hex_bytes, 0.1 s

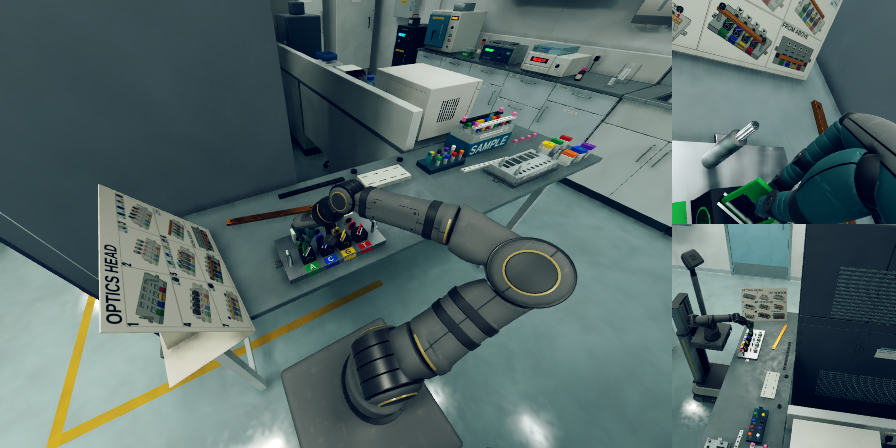R -86 484 401, -4 100 2, -94 -5 34, 0, tips 13 33 105, 14 45 106, 6 38 54. Base. Camera 584, 0 72 70, 100 0 0

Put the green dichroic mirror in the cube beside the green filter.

8057FE81B800800800FE6800800800800800800800800800800800800
